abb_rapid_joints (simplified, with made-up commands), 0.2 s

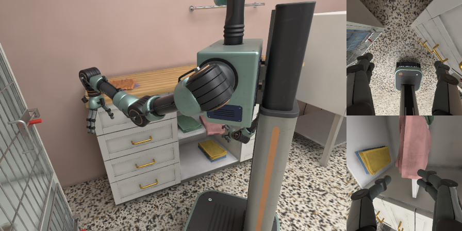R joints -46 20 77 -92 -47 149, 147 -550 472, 56 -73 -39, 25 -31 92, 56, tips 0 -37 145, 12 36 146, -12 36 147. L joints 57 -16 57 -10 -115 100, 639 92 809, 0 0 -100, 0 -100 0, 126, tips 0 75 145, 12 -74 147, -12 -74 147. Torso joints 528. Camera -54 730 1249, 39 -81 -44, -91 -40 -7
T_ROB_R: MoveAbsJ [-46.1,19.7,77.2,-92.2,-47.2,148.9], v10, fine, tool0;
T_ROB_R: g_MoveTo 55.5;
T_ROB_R: Set_thumb [0.0,-37.0,145.3];
T_ROB_R: Set_index [11.5,35.6,146.3];
T_ROB_R: Set_middle [-11.5,35.6,146.6];
T_ROB_L: MoveAbsJ [57.3,-16.4,57.2,-9.8,-115.3,99.7], v10, fine, tool0;
T_ROB_L: g_MoveTo 126.1;
T_ROB_L: Set_thumb [0.0,75.1,145.4];
T_ROB_L: Set_index [11.5,-74.1,146.5];
T_ROB_L: Set_middle [-11.5,-74.1,146.5];
Set_torso [527.7];

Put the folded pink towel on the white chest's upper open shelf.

T_ROB_R: MoveAbsJ [-51.0,21.6,83.6,-85.0,-46.6,139.7], v150, fine, tool0;
T_ROB_R: g_MoveTo 55.2;
T_ROB_R: Set_thumb [0.0,-37.5,145.3];
T_ROB_R: Set_index [11.5,36.0,146.2];
T_ROB_R: Set_middle [-11.5,36.1,146.5];
T_ROB_L: MoveAbsJ [57.3,-16.4,57.1,-9.8,-115.3,99.7], v10, fine, tool0;
